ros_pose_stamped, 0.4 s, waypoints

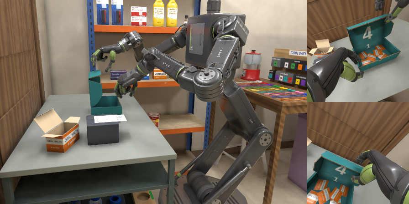R 552 -88 227, 40 16 -90, 92 -7 39, 47, tips 15 16 124, 23 78 125, 7 78 125, -10 40 66, -21 40 59. L 451 58 121, 1 -40 -92, -100 -1 -1, 32, tips 16 -24 124, 24 -70 125, 6 -70 126, -10 -41 63, -22 -40 56. Base. Camera 593 1127 372, -24 -94 -26, -97 24 2
right_pose: {position: {x: 0.5523, y: -0.0883, z: 0.2273}, orientation: {x: 0.702, y: 0.678, z: 0.202, w: 0.084}}
right_gripper: {position: 0.0475}
right_thumb: {thumb_x: 0.0147, thumb_y: 0.0155, thumb_z: 0.1243}
right_index: {index_x: 0.0233, index_y: 0.0779, index_z: 0.1252}
right_middle: {middle_x: 0.0067, middle_y: 0.0781, middle_z: 0.1251}
right_ring: {ring_x: -0.0097, ring_y: 0.0401, ring_z: 0.0659}
right_little: {little_x: -0.0210, little_y: 0.0396, little_z: 0.0592}
left_pose: {position: {x: 0.4509, y: 0.0578, z: 0.1209}, orientation: {x: 0.694, y: -0.691, z: 0.146, w: 0.141}}
left_gripper: {position: 0.0318}
left_thumb: {thumb_x: 0.0156, thumb_y: -0.0235, thumb_z: 0.1241}
left_index: {index_x: 0.0237, index_y: -0.0704, index_z: 0.1255}
left_middle: {middle_x: 0.0062, middle_y: -0.0702, middle_z: 0.1256}
left_ring: {ring_x: -0.0097, ring_y: -0.0411, ring_z: 0.0635}
left_little: {little_x: -0.0218, little_y: -0.0397, little_z: 0.0563}
base: {forward: 0.0000, left: 0.0000, turn_left: 0.000}

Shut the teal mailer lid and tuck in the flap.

right_pose: {position: {x: 0.6010, y: -0.0796, z: 0.2396}, orientation: {x: 0.706, y: 0.694, z: 0.131, w: -0.046}}
right_gripper: {position: 0.0472}
right_thumb: {thumb_x: 0.0148, thumb_y: 0.0157, thumb_z: 0.1243}
right_middle: {middle_x: 0.0067, middle_y: 0.0783, middle_z: 0.1252}
right_ring: {ring_x: -0.0097, ring_y: 0.0400, ring_z: 0.0658}
right_little: {little_x: -0.0207, little_y: 0.0396, little_z: 0.0593}
left_pose: {position: {x: 0.4389, y: 0.1337, z: 0.1506}, orientation: {x: 0.701, y: -0.697, z: 0.134, w: 0.064}}
left_gripper: {position: 0.0316}
left_thumb: {thumb_x: 0.0146, thumb_y: -0.0234, thumb_z: 0.1241}
left_index: {index_x: 0.0236, index_y: -0.0705, index_z: 0.1251}
left_middle: {middle_x: 0.0061, middle_y: -0.0701, middle_z: 0.1256}
left_ring: {ring_x: -0.0097, ring_y: -0.0411, ring_z: 0.0654}
left_little: {little_x: -0.0218, little_y: -0.0397, little_z: 0.0590}
base: {forward: 0.0000, left: -0.0001, turn_left: 0.000}
